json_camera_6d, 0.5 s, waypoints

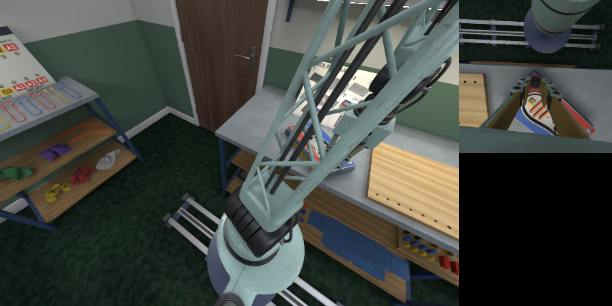R 402 44 621, 0 63 77, -77 -49 40, 26. Base. Camera 595, 0 -63 -77
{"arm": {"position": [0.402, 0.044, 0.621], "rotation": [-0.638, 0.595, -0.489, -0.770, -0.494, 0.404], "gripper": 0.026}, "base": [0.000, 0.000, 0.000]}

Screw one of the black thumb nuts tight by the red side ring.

{"arm": {"position": [0.402, 0.043, 0.621], "rotation": [-0.546, 0.646, -0.533, -0.838, -0.422, 0.346], "gripper": 0.038}, "base": [0.000, 0.000, 0.000]}
